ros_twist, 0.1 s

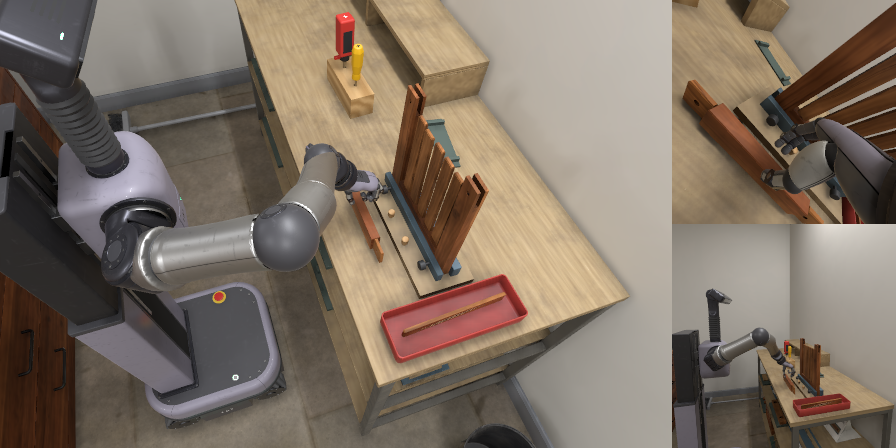R 510 -30 68, 0 0 -100, 100 0 0, 32, tips 13 17 105, 20 61 106, 6 61 105, -8 34 55. Base. Camera 259 -578 877, 18 52 -84, 95 -32 1

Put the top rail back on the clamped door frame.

twist: {linear: {x: -0.002, y: -0.004, z: -0.048}, angular: {x: 0.00, y: 0.01, z: -0.05}}
gripper: {position: 0.032}
thumb: {thumb_x: 0.000, thumb_y: 0.000, thumb_z: 0.000}
index: {index_x: 0.000, index_y: 0.000, index_z: 0.000}
middle: {middle_x: 0.000, middle_y: 0.000, middle_z: 0.000}
ring: {ring_x: 0.000, ring_y: 0.000, ring_z: 0.000}
cmd_vel: {linear: {x: 0.000, y: 0.000}, angular: {z: 0.00}}
